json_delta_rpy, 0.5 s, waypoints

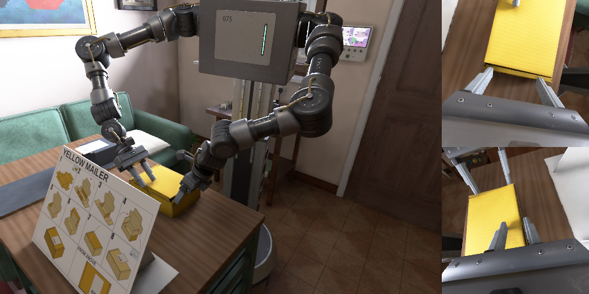R 494 -167 96, 13 71 -69, 98 -20 -2, 35. L 472 -19 78, -10 -47 -87, -98 20 0, 91. Base. Camera 1102 347 629, -83 -33 -46, -39 92 4

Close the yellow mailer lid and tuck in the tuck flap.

{"right": {"position": {"x": -0.3, "y": 0.0, "z": -17.3}, "rotation": {"roll": -2.0, "pitch": -7.5, "yaw": 0.1}}, "left": {"position": {"x": -0.1, "y": 0.4, "z": -7.6}, "rotation": {"roll": 0.8, "pitch": -0.5, "yaw": 0.1}}, "base": {"forward": -0.1, "left": 0.0, "turn_left": 0.0}}
